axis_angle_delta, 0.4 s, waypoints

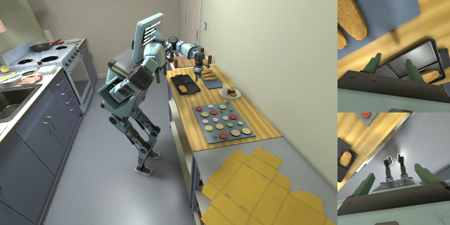R 296 -45 306, 0 0 -100, 0 -100 0, 110. L 445 449 65, -1 -1 -100, -18 -98 1, 67. Base. Camera 725 -986 823, -30 72 -62, 94 35 -6

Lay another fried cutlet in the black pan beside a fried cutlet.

right position: 0.0 0.0 0.0
left position: 6.8 7.8 -0.1; rotation: 0.02 -0.01 1.00 25.4
base: 0.0 0.0 0.0
